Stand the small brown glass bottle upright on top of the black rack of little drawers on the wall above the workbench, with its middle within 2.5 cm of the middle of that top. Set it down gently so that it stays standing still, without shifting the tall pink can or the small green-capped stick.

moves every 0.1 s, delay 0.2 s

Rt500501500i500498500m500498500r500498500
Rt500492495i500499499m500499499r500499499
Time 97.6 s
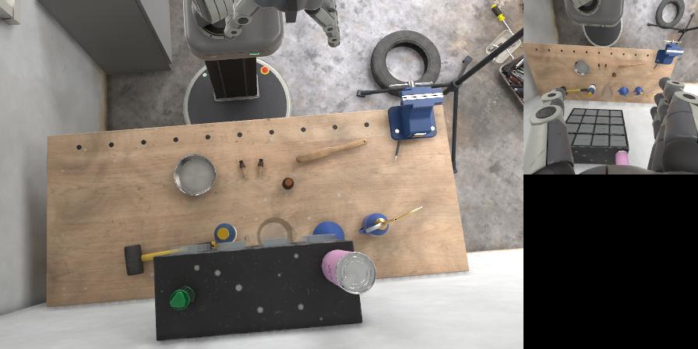C581 R509660345500600500600500508153t500408676i530590678m500590678r470590678e469646417

Rt500505502i500486505m500486505r500486505
Rt500507502i500486504m500486504r500486504
Rt500510504i500486504m500486504r500486504
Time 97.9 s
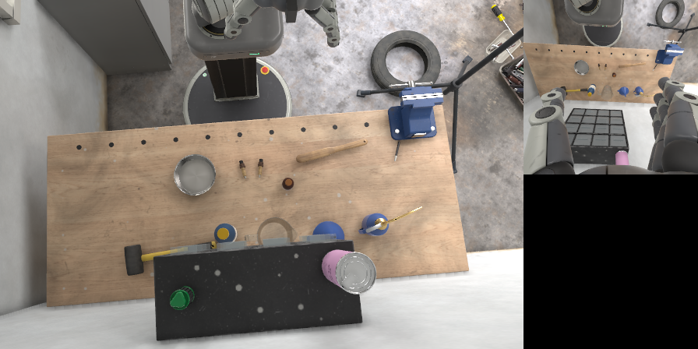C581 R509660345500600500600500508153t500407676i530588678m500588678r470588678e469646417

Rt500508503i500485503m500490502r500485503
Rt500507502i500486502m500492501r500485502
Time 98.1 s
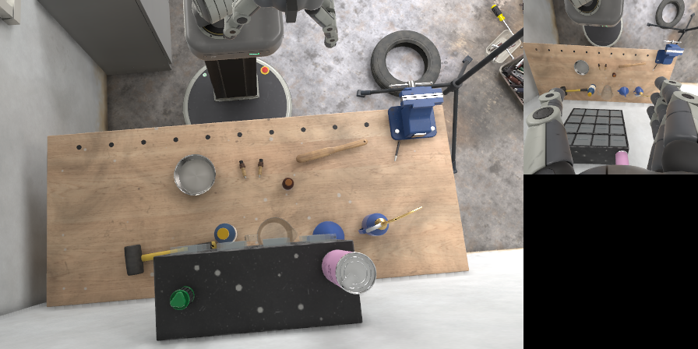C581 R509660345500600500600500508149t500409676i530581681m500581681r470581681e469646417

Rt500506502i500488502m500493501r500485502
Rt500506501i500491500m500494500r500485501
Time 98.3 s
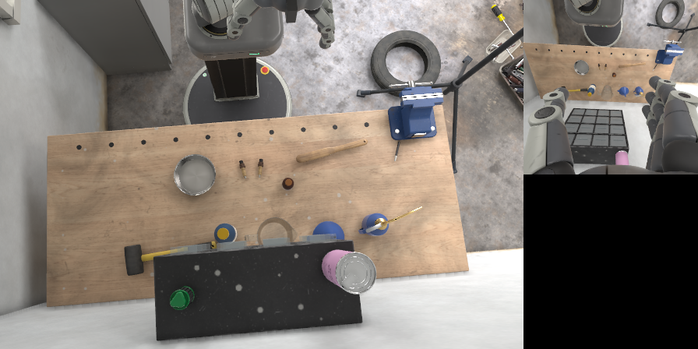C581 R509660345500600500600500508137t500414678i530573683m500574682r470573683e469646417

Rt500506501i500493500m500495500r500485501
Rt500506501i500494500m500495500r500485501
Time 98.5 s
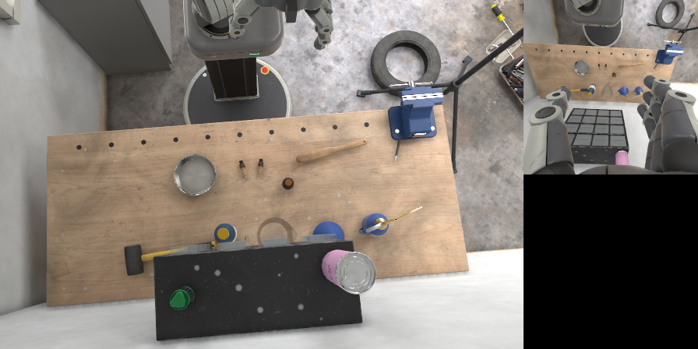C581 R509660345500600500600500508129t500417679i530564684m500569683r470563684e469646417

Rt500507501i500494500m500495500r500485500
Rt500507500i500495499m500495499r500485499
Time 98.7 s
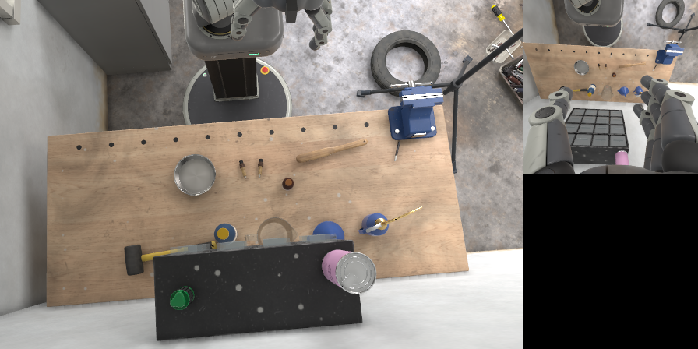C581 R509660345500600500600500508124t500420679i530561684m500567683r470557684e469646417

Rt500507500i500496499m500496499r500486499
R500504499500498501500t500507500i500496499m500496499r500486498
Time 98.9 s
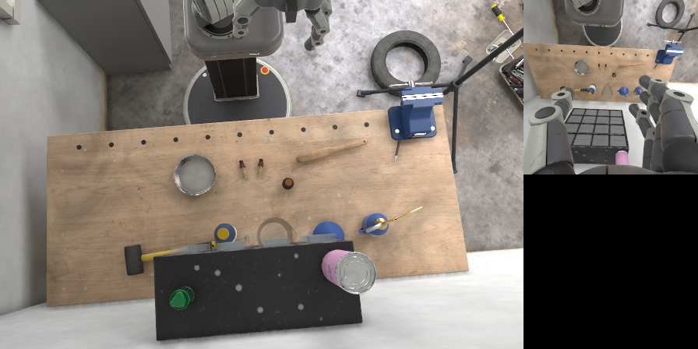C581 R509660345500600500600500508117t500424680i530557684m500563683r470546685e469646417

R501510498500495502500t500509500i500496499m500495499r500486498
R502517497500492504500t500510500i500496499m500495499r500486497
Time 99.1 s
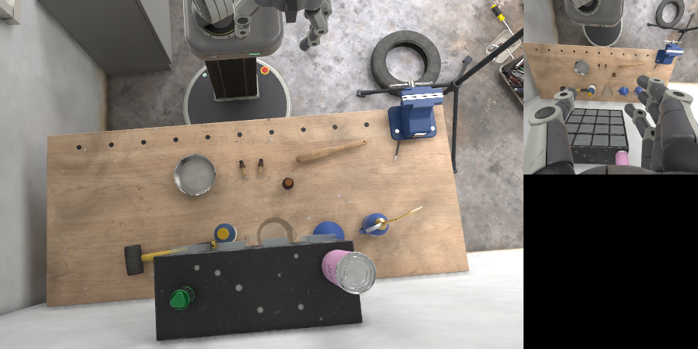C581 R509660345500600500600500508109t500428680i530553683m500560682r470537684e469646417

R503524495500489505500t500510500i500496499m500495499r500486497
R504529494500487506500t500510499i500496499m500495499r500486496
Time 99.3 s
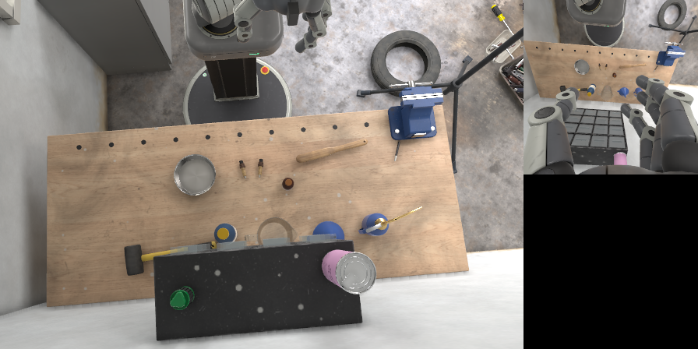C581 R509663345499600500599501512103t500432680i530551683m500558682r470529683e468646417

R504533494500485507500t500509499i500496499m500495499r500487496
R504535494500483508500t500508498i500496499m500495499r500487495
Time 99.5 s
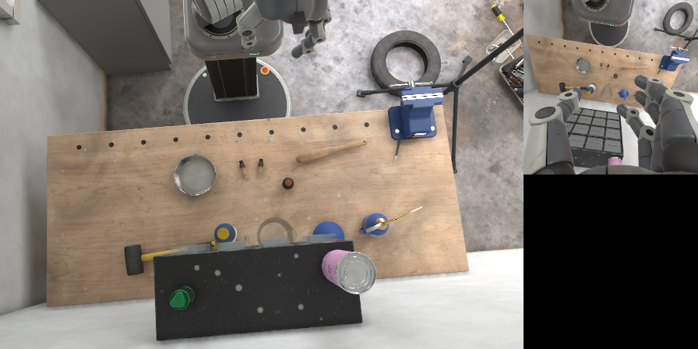C581 R509668344495600500598505520094t500438680i530549682m500554681r470521682e468646418

R504535494500483508500t500508498i500496499m500496499r500487495
R505535493499484507500t500508497i500496498m500496498r500487494
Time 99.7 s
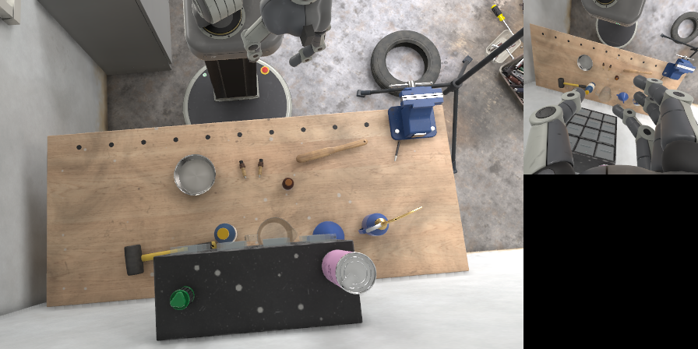C581 R510675342489599499595510531086t500443680i530546682m500552681r470513679e468646418

R504535493499484507500t500508497m500496498r500488493
R504535494500483507500i500497498r500488493
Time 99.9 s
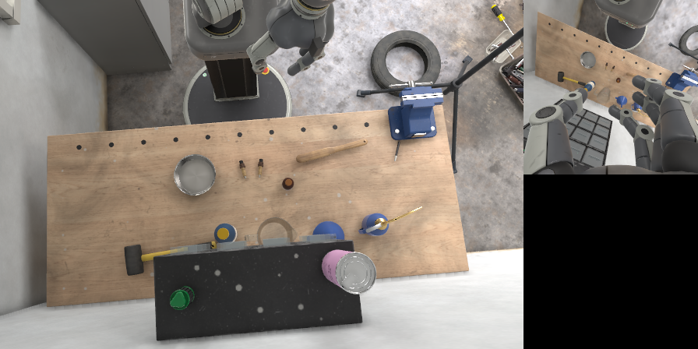C581 R511681341484599498590515540080t500446679i530545681m500550680r470507677e468646418

R504535494500483507500t500503499i500497498r500488493
R504536494500484507500r500489493
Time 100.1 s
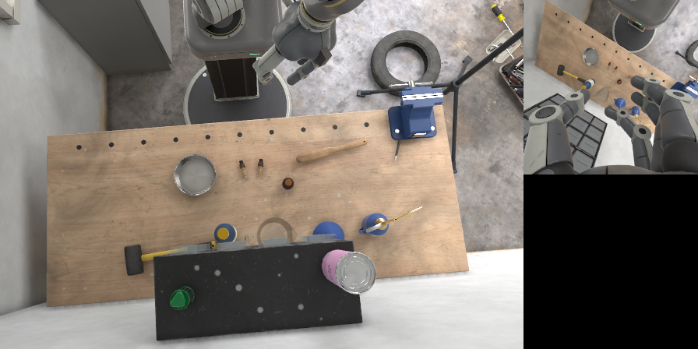C581 R512689339479598496584520551073t500451677i530542680m500547679r470500674e468646418

R504536494499484508500r500490493
R504535494499483507500r500493494
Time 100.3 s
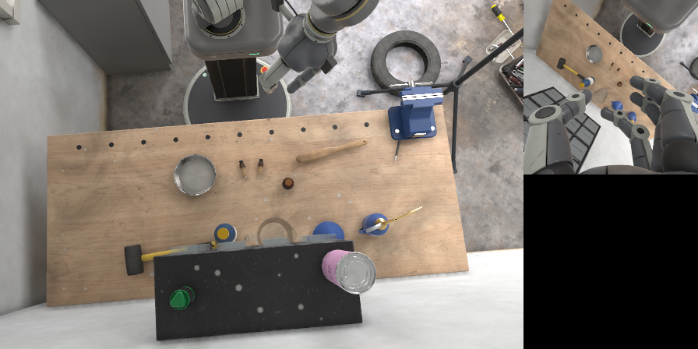C581 R513699338473596492573525564067t500455676i530540679m500545678r470491668e469646418

R504535494500483507500r500496495
R504535494500483507500r500497496
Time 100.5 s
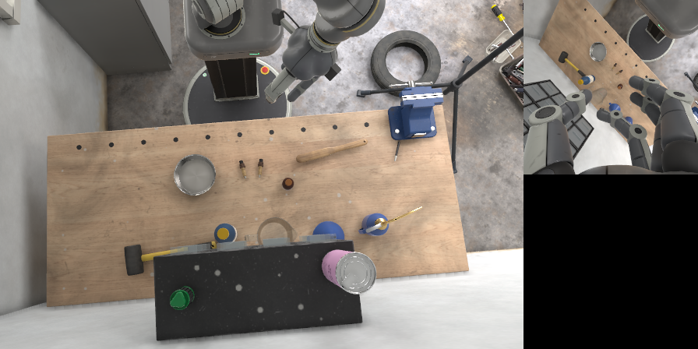C581 R513705336470595490565528570067t500455676i530539678m500545678r470486665e469646417

R504536494500483507500r500498496
R503536494500484507500r500498496
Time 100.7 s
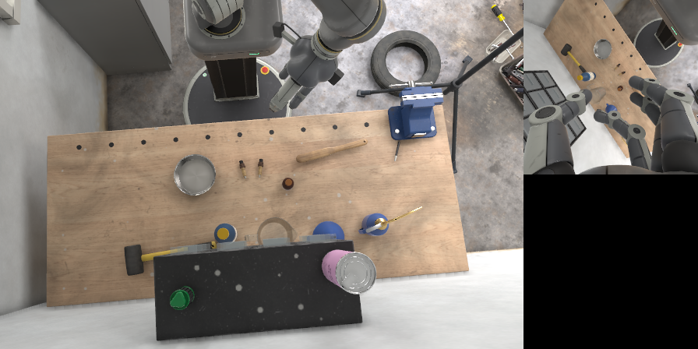C581 R514715335465592484551533580067t500455676i530539678m500545678r470481661e470646416

R503535494500484507500r500498496
R504535494500483507500r500498496
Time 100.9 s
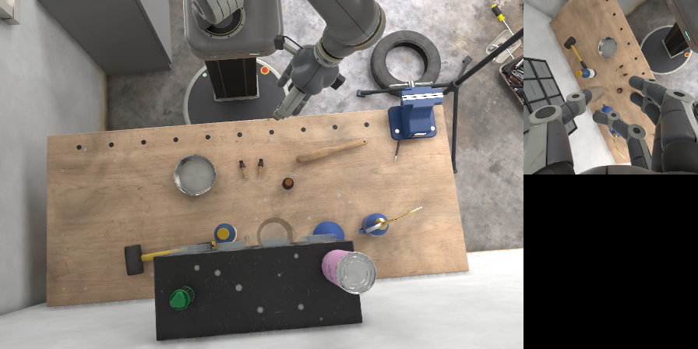C581 R515723333462590480538535586067t500455676i530539678m500545678r470480659e471646415

R504535494499483507500r500498496
R503536495499483507500r500498496
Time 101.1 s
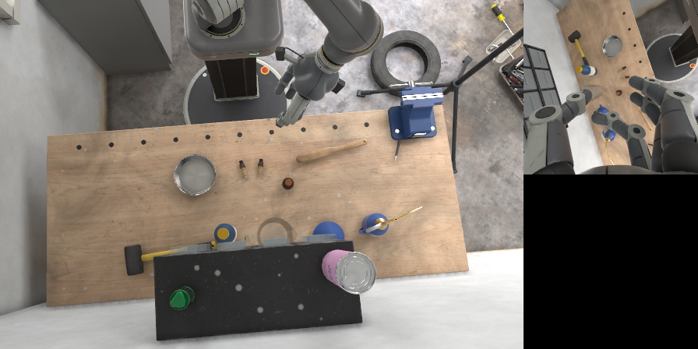C581 R515729332460588477528536589067t500455676i530539678m500545678r470479657e473646413

R503536495500483507500r500499496
R503535494500484507500r500499496
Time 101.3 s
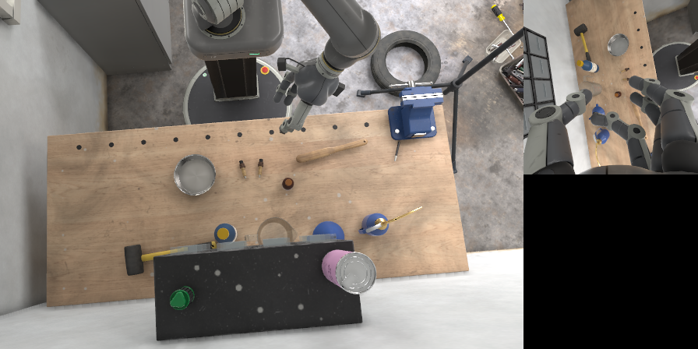C581 R517739330457585470511538592067t500455676i530539678m500545678r470478654e475647411

R503535494500484507500r500499496
R503536494500483508500r500499496
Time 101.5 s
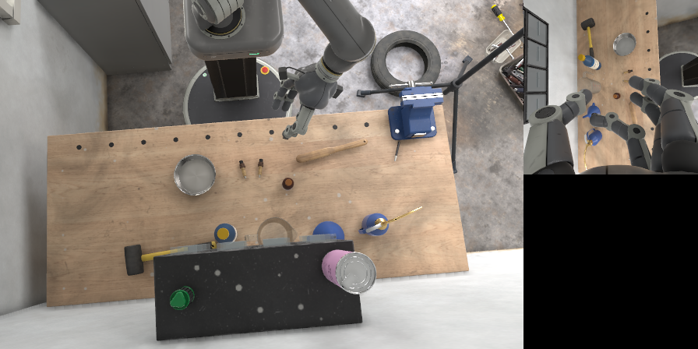C581 R517747329457583464496538592067t500455676i530539678m500545678r470477651e478647409

R503536494500483507500r500499496
R503536494500483507500r500499496
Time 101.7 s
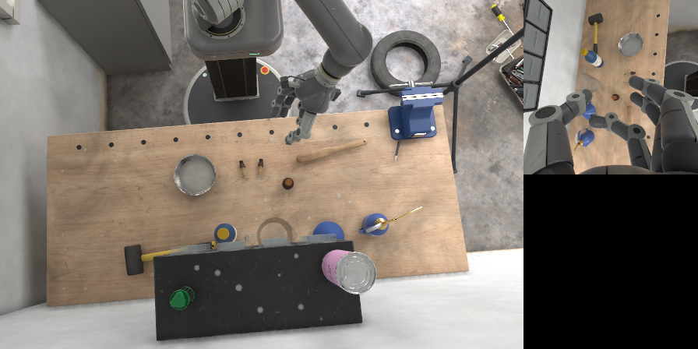C581 R518755327457580459483537591067t500455676i530539678m500545678r470476649e481648405

R503535494500483507500r500499496
R503535494500483507500r500499496
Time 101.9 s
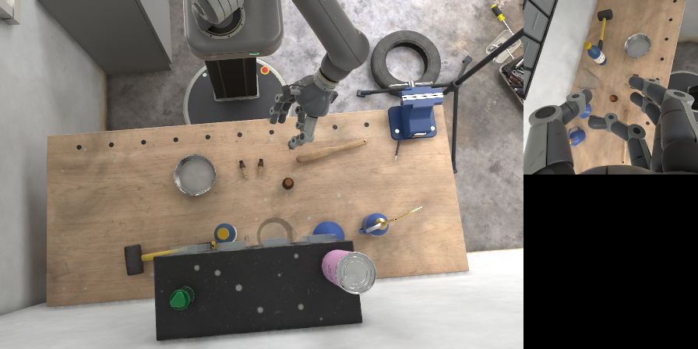C581 R519763326457578454469536588067t500455676i530539678m500545678r470475646e484649402

R503535494500484507500r500499496
R502536494500483507500r500499496
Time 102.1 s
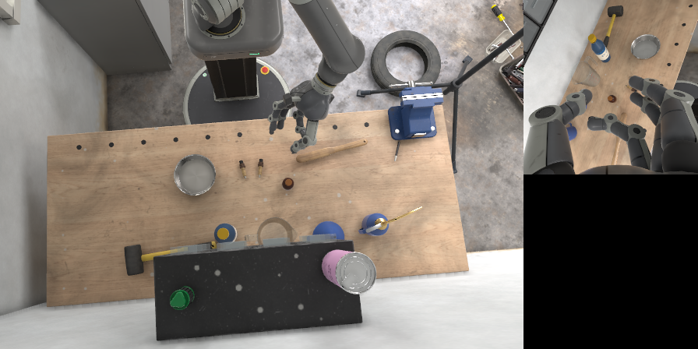C581 R519769324459576450459534585067t500455676i530539678m500545678r470475644e489650398

R502536494500483507500r500499496
R502535494500483507500r500500496
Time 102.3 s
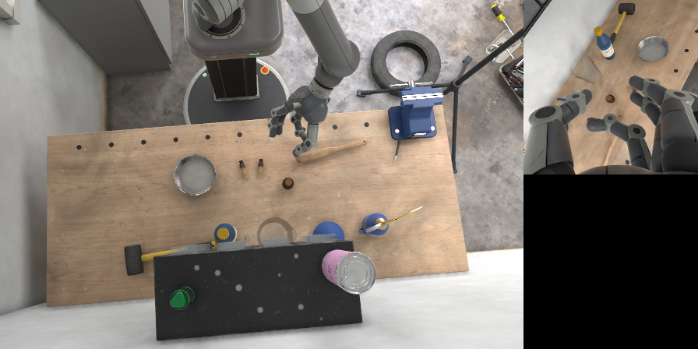C581 R520777323461574445447531579067t500455676i530539678m500545678r470474642e493652393

R502535494500483507500r500500496
R503535493499484507500r500500496
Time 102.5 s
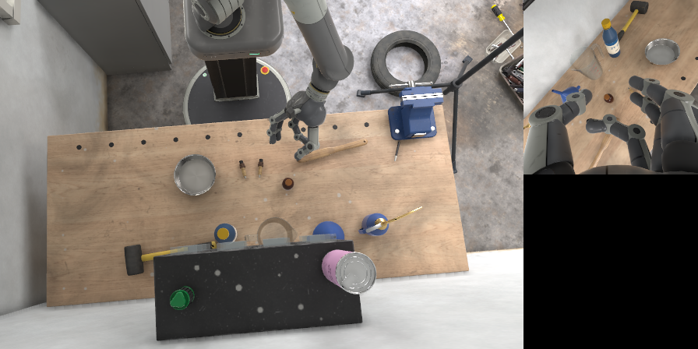C581 R521788321465571439433526569067t500455676i530539678m500545678r470474639e499655388

R503536493499483507500r500500496e531522482
R503536493500483507500r500500495
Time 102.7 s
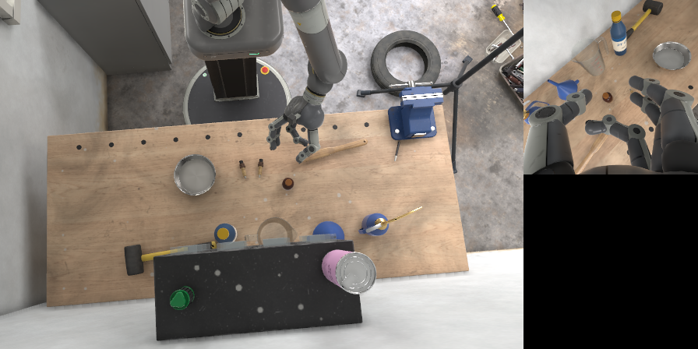C581 R522795320469569435423522560067t500455676i530539678m500545678r470474636e504658384

R502535494500483507500
R501534493500484507500r500500496
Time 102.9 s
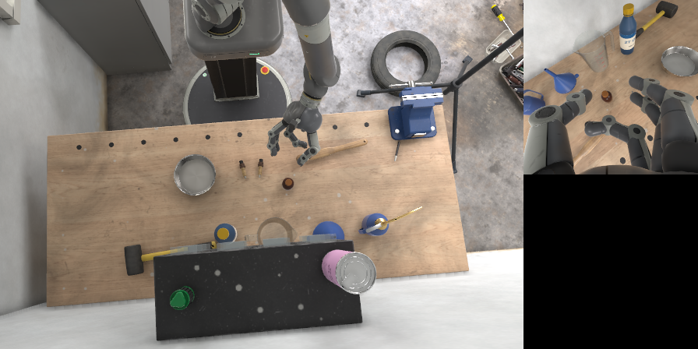C581 R522801319472568432417518552067t500455676i530539678m500545678r470474635e511664379

R502532493500484507500r500500496
R502528494499486506500r500500496
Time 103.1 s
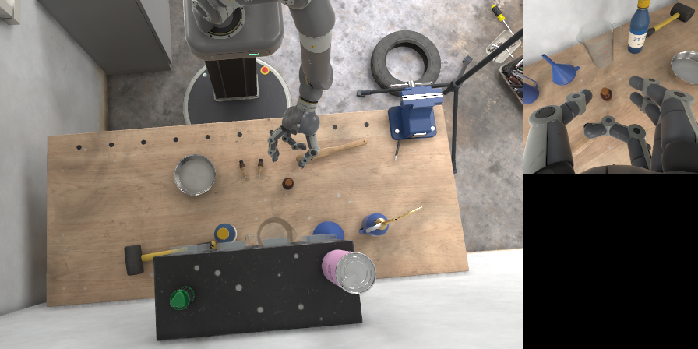C581 R523812317479566428408512538067t500455676i530539678m500545678r470473631e518669375

R501523495499489505500r500500496
R501517496500492503500r500500496
